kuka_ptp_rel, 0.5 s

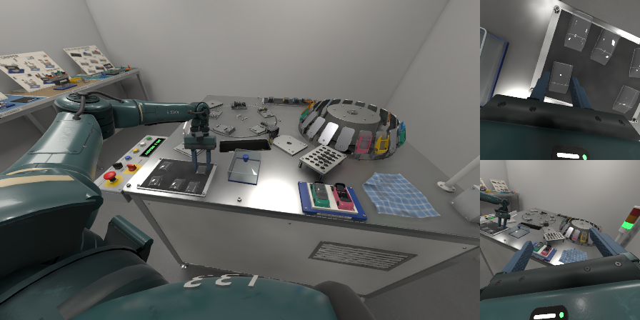R joints 10 38 57 133 -75 86 -35, 339 -335 325, 76 65 -7, 62 -68 39, 110. L joints 96 58 -113 74 -68 91 -141, 442 400 17, -34 -16 -93, -45 89 1, 40. Torso joints 377. Base. Head 29 40. Camera 104 41 444, 67 37 -64, 48 -88 0

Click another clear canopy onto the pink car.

R: PTP_REL {A1 -0.02, A2 -0.03, A3 0.10, A4 0.02, A5 0.06, A6 0.05, A7 0.00}
L: PTP_REL {A1 1.43, A2 0.70, A3 0.52, A4 1.01, A5 0.24, A6 1.37, A7 1.68}
L: GRIP(30.6)
